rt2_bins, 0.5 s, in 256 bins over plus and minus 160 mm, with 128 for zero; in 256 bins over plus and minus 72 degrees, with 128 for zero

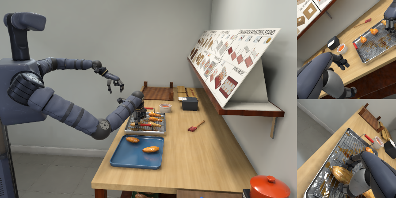R 616 7 938, 0 0 -100, 46 89 0, 37, tips 15 20 124, 23 72 125, 6 71 126, -10 41 59, -22 41 53. L 584 335 1068, 13 -6 -99, -90 41 -14, 55, tips 15 -12 125, 24 -81 125, 6 -82 125, -10 -40 66, -21 -39 60. Base. Camera 144 -1225 1471, 39 88 -28, 92 -40 1

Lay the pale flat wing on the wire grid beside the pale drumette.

0 128 128 132 128 128 128 113 128 119 128 128 136 128 128 138 128 128 128 130 128 128 130 128 128 128 128 128 128 110 128 128 128 128 128 128 128 128 128 128 128 128 128 128 128 128 128 128
